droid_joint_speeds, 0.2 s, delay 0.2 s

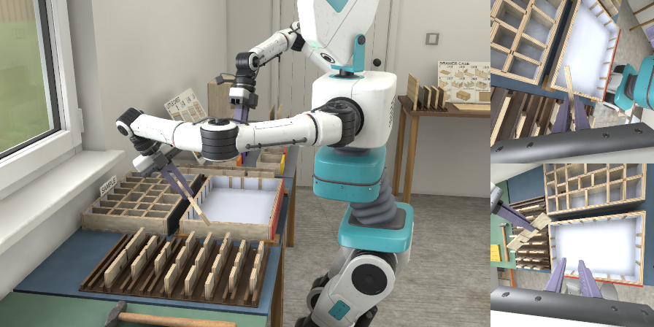R joints 127 17 -111 103 -51 57 73, 387 53 238, 0 33 -94, 0 -94 -33, 30. L joints 88 47 -89 67 -62 105 -25, 459 278 145, -41 -35 -84, -64 -55 54, 9. Torso joints 332. Base. Camera -151 1438 666, 33 -89 -32, -94 -35 0

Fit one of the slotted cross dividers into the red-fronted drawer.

[-0.38, 0.62, 0.05, 0.24, 0.00, -0.50, -0.48, 0.77, -0.15, 0.04, 0.14, 0.26, 0.56, -0.34, 0.65, 1.00, -0.004, 0.000, 0.000, 0.00]
